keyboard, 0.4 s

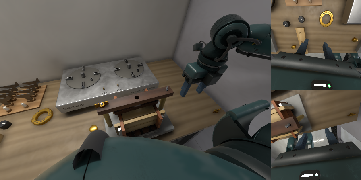R 212 300 263, -1 100 0, 97 0 26, 61. L -540 279 188, 0 100 0, 100 0 7, 50. Base. Head -18 48. Camera 1316, 0 74 67, 100 0 0

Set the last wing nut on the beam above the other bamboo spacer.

R> d92 f25 w15 q1
